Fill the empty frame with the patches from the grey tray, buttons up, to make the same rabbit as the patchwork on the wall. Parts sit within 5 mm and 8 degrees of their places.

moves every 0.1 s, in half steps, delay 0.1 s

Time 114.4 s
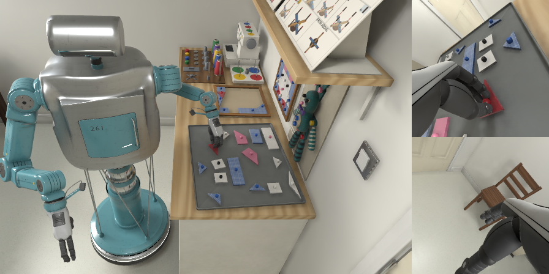C542 R401736371500600500531500405096t515488623i521606624m504606625e336714431 L528740502500600500448500585008t515466625i524443626m507444626e452683550

Lt501491497i499501499m500502498
L500498500t501492498i499500499
L500488500t500494499e499490507
L500476500e503476516
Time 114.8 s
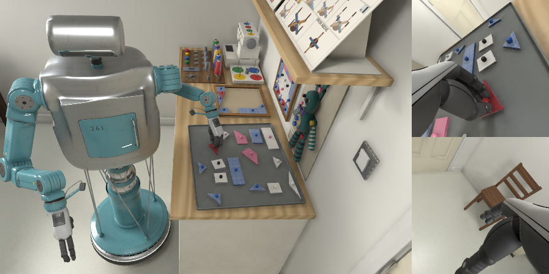C542 R401736371500600500531500405096t515488623i521606624m504606625e336714431 L527740502500600500448500585007t515465624i524443625m507444625e452683550

L504464503500496500500t500495499e509462524
L509458509500490500500e511452528
L520464519500478500500e511448528
L530478530500464500500e505458520
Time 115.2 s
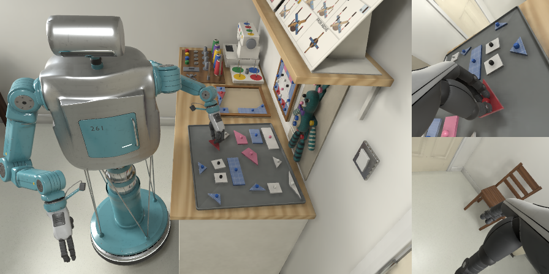C542 R401736371500600500531500405096t515488623i521606624m504606625e336714431 L529733504500600500443500582007t515465625i524442625m507443625e454676555

L538488542500452500500e496474511
L545494552500442500500i499503499e496492502
L545496558500436500500e496498500
L543496559501436497500t500494498e497500499
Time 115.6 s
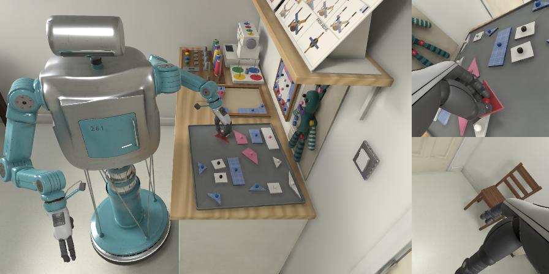C542 R401736371500600500531500405096t515488623i521606624m504606625e336714431 L537730513499600500417499556007t515465625i524443625m507443625e455670558

L539496559501436497500e499504498
L535498559500436500500e506506499
L531498561500436500500e512504501
L528498560500436500500e515502504
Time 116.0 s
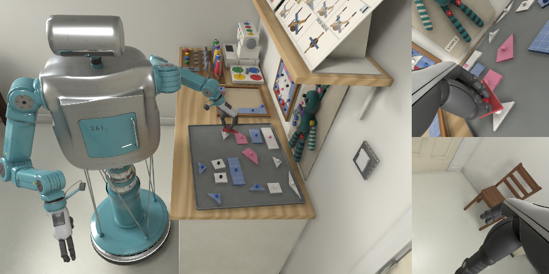C542 R401736371500600500531500405096t515488623i521606624m504606625e336713431 L546730527499600500400499508007t515465624i524442625m507443625e456670558

L524498560500436500500e516510501
L523500562502436499500
L519500564502434499500e513554481
L515500564500434500500e512578465
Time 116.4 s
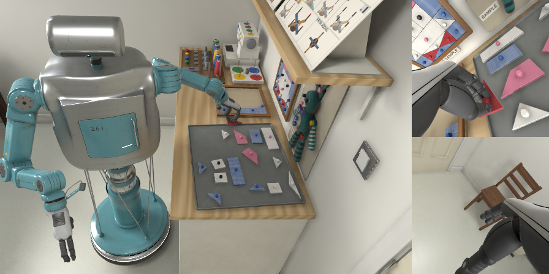C542 R401736371500600500531500405096t515488623i521606624m504606625e336714431 L550729539500600500405500467007t515465624i524442625m507443625e458673557

L508500565500436500500e518568467
L504502564500436500500
L502502565500436500500
L500502564501436502500
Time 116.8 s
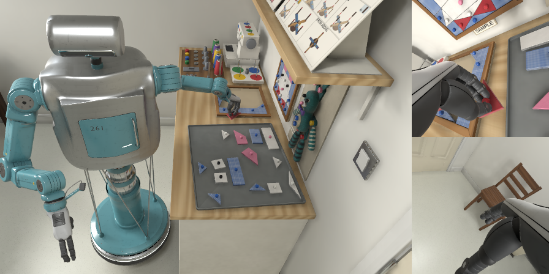C542 R401736371500600500531500405096t515488623i521606624m504606625e336713431 L552729554500600499435500424007t515465624i524442625m507443625e464687551

L496502566501438502500
L494502567502438499500
L488502568502436499500
L485502567501436502500e538504500
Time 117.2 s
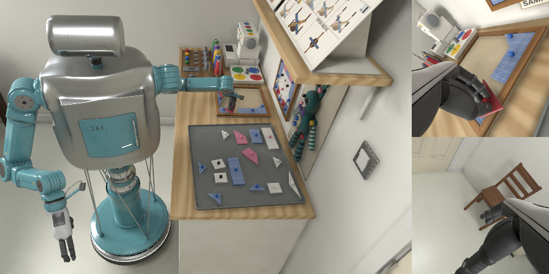C542 R401736371500600500531500405096t515488623i521606624m504606625e336713431 L551730567500600500471500404007t515465624i524442625m507443625e469690550

L482502570501436502500e537492507
L480502569503438501500e536492505
L480506560502448499500e529498502
L483508548500458500500
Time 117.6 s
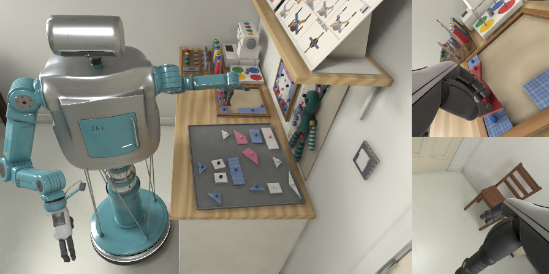C542 R401736371500600500531500405096t515488623i521606624m504606625e336713431 L547730581500600500516500401007t515465624i524442625m507443625e477689550

L488514530500472500500
L493518514501486502500
L496514506
hold
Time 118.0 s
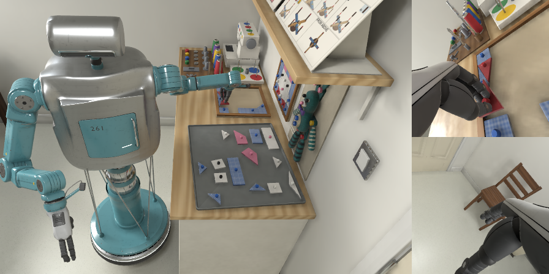C542 R401736371500600500531500405096t515488623i521606624m504606625e336714431 L545733587499600500533500406007t515465624i524442625m507443625e481690550

hold
hold
L501508497502506499500
L501516497500510500500
L499522498500508500500
